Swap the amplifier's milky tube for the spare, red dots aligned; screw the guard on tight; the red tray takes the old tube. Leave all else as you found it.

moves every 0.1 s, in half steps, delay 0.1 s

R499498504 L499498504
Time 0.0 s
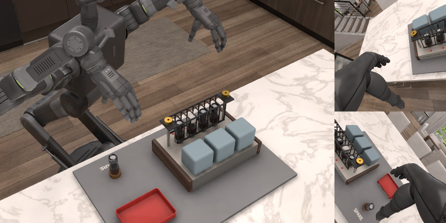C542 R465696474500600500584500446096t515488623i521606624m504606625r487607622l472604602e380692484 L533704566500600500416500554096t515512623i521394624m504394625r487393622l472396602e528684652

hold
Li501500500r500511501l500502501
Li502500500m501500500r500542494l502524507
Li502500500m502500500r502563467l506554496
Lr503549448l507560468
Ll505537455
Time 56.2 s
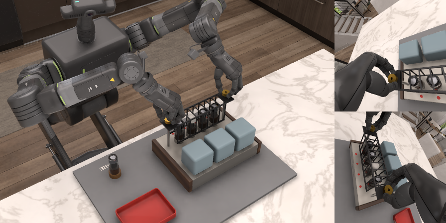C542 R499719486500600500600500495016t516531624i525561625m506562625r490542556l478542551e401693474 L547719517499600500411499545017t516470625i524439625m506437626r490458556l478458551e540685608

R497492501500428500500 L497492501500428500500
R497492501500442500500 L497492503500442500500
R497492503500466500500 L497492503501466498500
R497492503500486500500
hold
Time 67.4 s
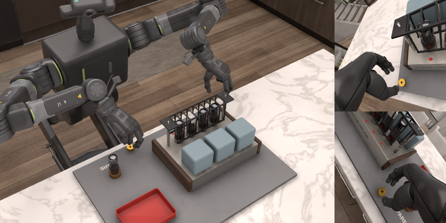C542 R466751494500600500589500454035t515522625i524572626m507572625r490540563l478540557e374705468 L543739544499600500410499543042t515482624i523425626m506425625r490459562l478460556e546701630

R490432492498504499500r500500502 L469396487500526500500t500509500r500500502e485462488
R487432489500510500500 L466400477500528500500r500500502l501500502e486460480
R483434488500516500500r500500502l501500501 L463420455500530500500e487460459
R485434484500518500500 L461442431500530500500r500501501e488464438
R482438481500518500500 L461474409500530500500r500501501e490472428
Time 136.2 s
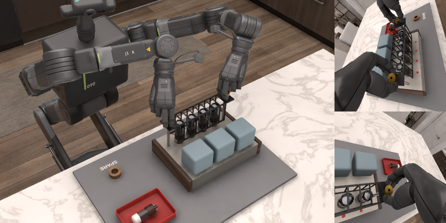C542 R499720486500600500504500400023t514528624i523565625m506565625r490540558l478541552e420675494 L547720518501600501538499593022t516472624i525435626m506434625r491460558l478460553e548702608

R498500499500386500500r500500505 L496498499500384500500t500502500i499495499m500498500r500501504l500499504
R498498499500382500500i500501500m500501500l501498503 L496496499500382500500i500499500r500502503l500500503
R496498499500380500500r500501503l500500502 L496496501498378499500t499500500i500501500r500500502l500500503
R496498499501382498500r500500502l500500502 L496496499498380499500r500500502e468442452
R498500499503384499500t500502500i500499500m500499500r499500503l500501503 L498498499501382498500t499499500i500501500m500502500r500499504l501501503
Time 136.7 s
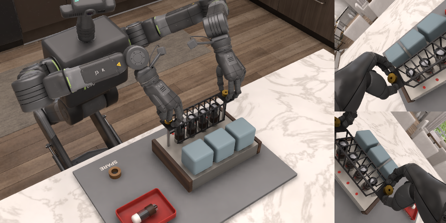C542 R499720487499600499587500450030t515524624i524569625m506569625r491540563l479538557e403687477 L547720518500600500442500581030t516476624i524430625m506431626r490461562l478460557e544692614

R498500499502386501500t500505500i500496500m500496500 L498498499502384501500t500496500i500505500m500505500
R498498499500388500500i500496500m500496500 L497498501500388500500t500496500m500505500e456458412
R497498501501420498500t500505500i500496500m500495500 L497496501500420500500t500496500i500505500m500506500
R499498504501460498500t500499500i500495500m500496500 Lt500501500i500505500m500506500
Rt500499500i500498500m500496500 L497498503502490501500i500505500m500501499
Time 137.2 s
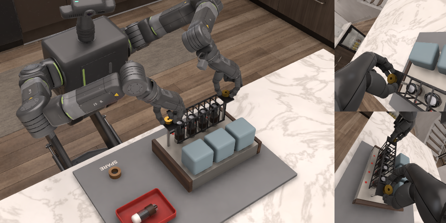C542 R499720486500600500593500537022t515528625i524565625m506565625r490540566l479539559e407702472 L547720517500600499400500504022t515472624i524435625m506436626r490460566l479461560e535681597

R499498504499504502500i500501500m500498500 L496498505502502501500i500505500
R497498503499538502500t501510498i500497499m500498499r500500499 L497498503502536501500t500498500i500501500m500503499
R496498501500576500500t502518495i499493498m500496498r500500497l500500497 L497498501500576500500t501490498i499504498m500507498r500500498l500500498
R497498503498604499500t502513497i499495499l501500497 L497498503500604500500t502483496i498508497m500510497r500500497l500500497e540536578
R499498504498614499500t503512497i499494498r500500497 L497498503500614500500t501483495i498509497
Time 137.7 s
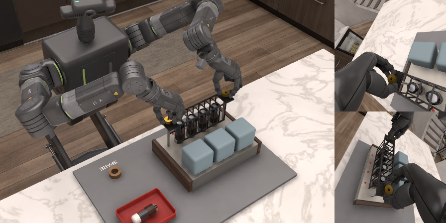C542 R499720486500600500598500519018t514530624i524563625m507563625r490540565l479539559e404700472 L547720517500600501403500522019t515472624i524438626m506438625r491460566l479461559e537683601

R499498504500618500500t503514496i499492498m499493497r500500497l501501498 L497498503499618502500t501481494i498510497m500511496r500500497l501500497
R499498502501620498500t504517495i499491497m499492497l500500498e530430547 L497500501499620502500t500480494i498512496m499512495r500500497e535560551
R499498502500620500500t504519494i498490497m499491496r500500497l500500498 L497498501499620502500t500480493l501499498
R499496502498618499500t504521493i498489497m500491496l500500498 L497498501499618502500r499500497l500500498
R499498502500620500500r500501497l500501498e583456571 L499498502499618502500l500500498e520558473
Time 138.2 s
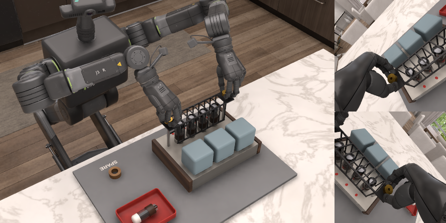C542 R499720486500600500570500428017t514530624i524563625m506562625r490540561l479540555e406684480 L547720518500600501466499594017t516471624i524438625m505438626r491460561l480461555e545695615

R499496502500620500500l500501498 L499498502499618502500r500499497l500500498
R499498502499620502500r500501498l500501498e594480581 L497498501499620502500
R500498500499614502500 L498498499499616502500
R497496501500588500500t506522492r500501498l500501499 L497498501499588502500t499480493r499499499l500499499
R497498501500546500500e536514524 L498498499500546500500e489492460
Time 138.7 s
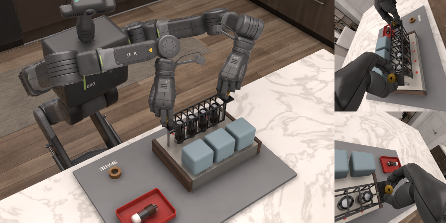C542 R499720486500600500477500403017t513530624i524562625m506562625r490541557l478541552e427677497 L547720518500600500560500580017t516470624i524438625m505439626r491459558l479460553e547704602

L496498501
Lr500499499l500499499
hold
Lt499487496i499507498m501509496r500499499l500499499
Lr500498499
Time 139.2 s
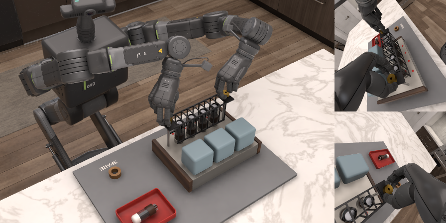C542 R499720487500600499458500409017t514531624i524563626m506562625r490542556l478542551e431679500 L547720518500600500575500566017t515471624i524439625m505439625r490458556l478459551e546703597

L498498499
L498500499t499486496r500499500
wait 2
R498496499500502500500t503515496i499492497m499494498r500501500 Lt499489497i499505498m499506497
R498496499500496500500t501504499i500498499m500498499 L498498499500496500500t500497499i500501499m500502499
R498496499502460501500t500499500i500501500m500501500r500499500e469482487 L498498499500460500500t500501500i500499500m500499500
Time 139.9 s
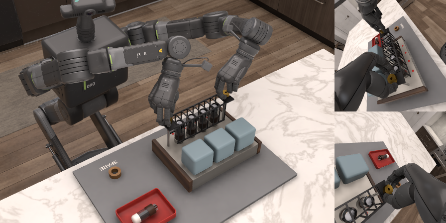C542 R499720486500600499458499409017t514530624i524563625m506562625r490542556l478542551e431679500 L547720518500600500575500566018t515472624i524439625m506439625r490457556l478458551e546703597

R498498499502418501500t500499500i500501500m500501500r500499500e434474465 L498498499501418498500t500501500i500499500m500499500
R497496501502392501500t500499500i500502500m500502500 L495496502501392498500t500502500i500498500m500498500
R495498502500384500500t500499500i500503500m500502500 L495496502500386500500t500503500i500498500m500498500
R497498501501384498500t500496500i500506500m501505500r500500502l500499501 L496496501498386499500t500504500i499494500m500494500r500501502l500501501e492468557
R496498501501386498500i500504500r500500504l501498503 L496498499498386499500t500502500i499494500m500494500r500502503l500502504
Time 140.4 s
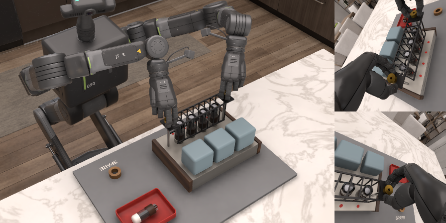C542 R499720487500600500531500405023t514527624i524566626m506566625r490542556l478542551e416676491 L547720518500600501510499599025t515475624i524435625m506435626r490457556l478458551e548701611

R496496501500382500500t501497500m500503500r500499503l501498506 L496496499498382499500i499496500m500496500r500502507l501503504
R496498501500382500500r500499506l500500504 L496496499497380501500t500499500i500499500m500499500r500500504l501501505
R498498499500382500500l500500502e467570450 L496494499500380500500r500501503e468440454
R498498499502384501500t500501500i500498500m500499500r500500505l501499504 L496496499500382500500i500501500m500502500r500501504l500500504
R498498499502386501500t500505500i500494500m500495500l501499503 L497496501501384498500t500496501i500505500m500506500r500501504
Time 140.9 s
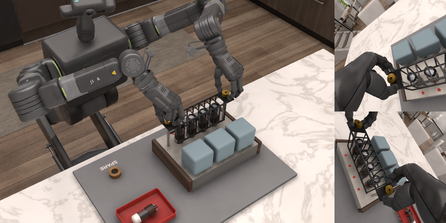C542 R499720487500600499597500475030t515524624i524569626m506569625r490540564l478540557e402690475 L547720517500600500422500562031t515476624i524430625m506430626r490459562l479461557e543690611

R498500499502386501500 L497498501500386500500e455456413
R498498499501416498500t500504500i500494500m500495500 L497496501500416500500t500496500i500505500m500506500
R499498502499456497500t500501500i500494500m500495500 L497496503502456501500t500494500i500505500m500506500
Rt500499500i500498500m500495500 L496498505502488501500i500505500m500501499
R496498505500502500500t500501500i499497499m500499500 L496498505502500501500t500500499i500505500
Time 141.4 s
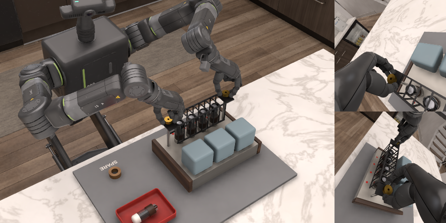C542 R499720486501600500591500541020t515527625i524563626m506562625r490540566l479539559e407702472 L547720517500600500400500499020t515471625i524437626m507436627r490460566l478461559e534680596

R495498502500532500500t501511497i499494498m500497498r500500499l500500499 L497498503500532500500t500493498i499503499m500506498
R496498501499572502500t502520494i498490497m500494497r500500497l500500497 L497500501500572500500t500484495i498507497m499511497r500500497l501500498
R497498503499602502500t503524492i498487496m499490495 L497498503500602500500t501478493i498510496m499512496e540536576
R499498504500614500500t503522493r500500497l501501497 L497498503500614500500t501477492m499512495r500500497l501499497
R497498503499618497500t504521493r500500497 L497498503499618502500t501477492i499511496m500512495r500500497
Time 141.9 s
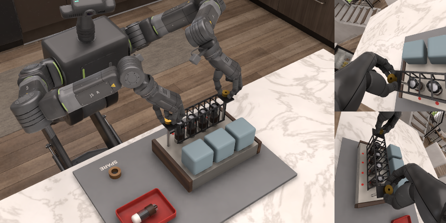C542 R499720486499600500600501493017t513530624i524562626m506562625r490540563l479539557e402697472 L547720517500600500412500547017t516470624i523438625m506438626r490460563l479461557e539684604

R497498503498620499500t505521493m500490496l501501498 L497498501499620502500t500477492m500513495r500500497l501500498e533560550
R499498502500622500500i497487495r500500497l500500498e550432556 L497498501499622502500t500478492i498511496r500500497l500500498
R497498501500620500500 L497498501498620499500r500500497l500500498
R497498501498620499500r500501497l500500498 L499498502497620501500e521560478
R497498501498622499500e592470574 L500498500500620500500t500477492r500499497l500499498
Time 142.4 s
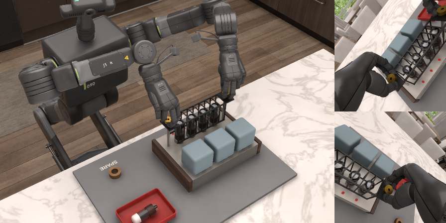C542 R499720486500600501548500412017t514530624i524562626m506562625r491540559l479540553e409682483 L547720518500600501492499600016t516470624i524439625m506438626r490460559l479460554e546697615

R497498501499622502500e594478581 L498498499500620500500
R497496501500618500500r499501498l500501499 L498498499500616500500
R497498501500592500500t502511497i499493498m500495498r500500499 L498498499499592502500t499488497i499505499m500506498
R497498501498552499500t499500500i500499500m500499500r500500501l500500501e541514528 L496498499500552500500t499500500i500501500m500501500r500501501l500501501e489496449
R497496501499494502500t500499500i500501500m500501500l500499501e501496504 L496498499501496498500t500501500i500499500m500499500
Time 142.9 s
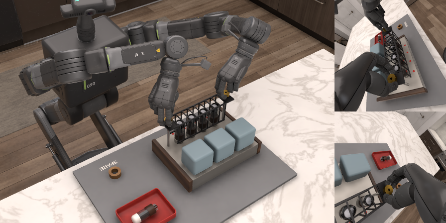C542 R499720486501600500460500408018t514529624i524562626m506562625r490541557l478541552e429678499 L547720518499600500573501568017t517471625i524439625m506438626r490459557l479459552e547704599

R497498503499440502500t501499500i500502500m500501500e454478481 L498498499501440498500t499501500i500498500m500498500
R495498502500402500500t501498500i500502500m500502500 L497498501501402498500t499500500i500497500m500497500
R495498502500388500500t500498500i500502500m500502500 L497498503500388500500t499501500i500497500m500497500
R497498501500384500500t500497500i499506499m500505499r500500502l500500502 L496496501500384500500t500504499i500494499m500493499r500500503l500500502e496472563
R498500499500386500500t501497500i499505499m500505499r500499504 L496498499500384500500t499503499m500495499r500500504l501500504
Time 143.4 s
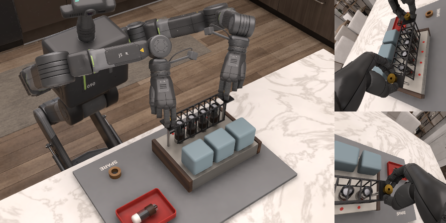C542 R499720487500600500522500402024t514527624i524566626m506566625r490541558l478540553e418676492 L547720518500600500521500598024t516473625i524435625m506434626r491460558l478460553e548702610

R498498499501384498500i500503500m500503500r500500504l501499505 L496498499500382500500i500497500m500498499r500501503
R496498499501382498500r500500504e436560436 L496498499498380499500r500500502l500501504e479448494
R496498499500380500500i500499500l501499504 L496496499498378499500r500500502l500501502
R496498499500382500500r500500502l500500502 L497496501500382500500l500500502
R498498499502384501500t500504500i500495500m500497500r500499502 L497498501500384500500t500497500i500503500m500503500r499499503e462446424
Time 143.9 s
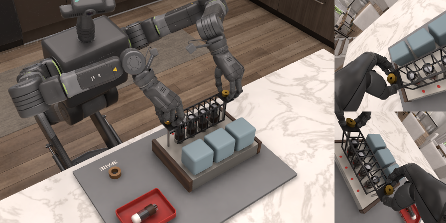C542 R499720487500600499594500466031t515524624i524570625m506570625r490541564l479539559e402688477 L547720517500600500428500569030t515476624i524431625m506431625r491460563l479461558e544691612

R499500497502386501500i500495500m500496500 L500498500500384500500t500496500i500504500m500504500
R498498499500400500500t500504500i500495500m500495500 L498496499501398498500i500504500m500504500
R497498501501436498500t500504500i500494500m500495500 L497498501502436501500t500497500i500504500m500504500r500500501
Rt500499500i500495500m500495500 L497498503502474501500t500502500i500504500m500504500
Ri500499500m500495500 Li500504500m500499500e494494494
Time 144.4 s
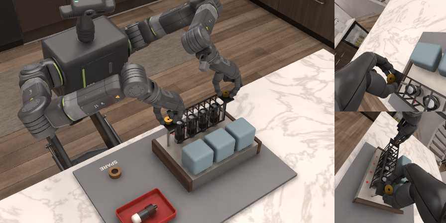C542 R499720486500600500591499541021t515528624i524564626m506564625r491540566l479539559e407702472 L547720517500600500400500500021t515472624i524436625m506435625r490460566l479461559e535682596

R497498503497514501500t500506499i499496499m500498499 L496498505500514500500i500504500
R496500501499552502500t501516496i499493498m500496498r500501498l500500498 L496498501500552500500t500498500i499500500m500501500
R496498501500588500500t502523493i498489496m500493496r500500497l501500497 L496498501500590500500t501489498i499504498m500506498r500500498l500500499
R497498503501610498500t503519495i499490497 L497498503500610500500t501481495i498509497m500510497r500500497l501500497e540540578
R499498504498614499500t504519494i498489496m500491496r500500497l501501497 L497498503500614500500t502479493i498512496m499511495r500500497
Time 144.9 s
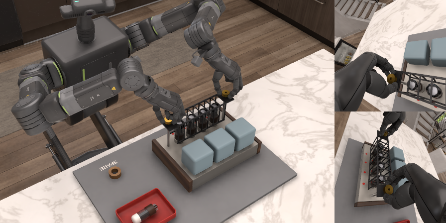C542 R499720486500600500600500502017t514530624i524562626m506563625r491540563l479539557e403699472 L547720517500600500408500539019t516471624i524437625m506436625r490460565l478461559e539684602

R499498502500618500500t505521493i498488496m499490496r499500497e518424543 L497498501500618500500t501481494m499510496r500500497l501499497
R499498502500622500500l500500498 L497498501499622502500t501481494i498512496m500511496r500500497
R497498501500620500500r500500497l500500498 L497496501499620502500t500481494r500500497l500500498
R497498501500618500500l500500498 L498496499500618500500r500500497l500500498
R497498501500620500500e587462572 L498498499498620499500
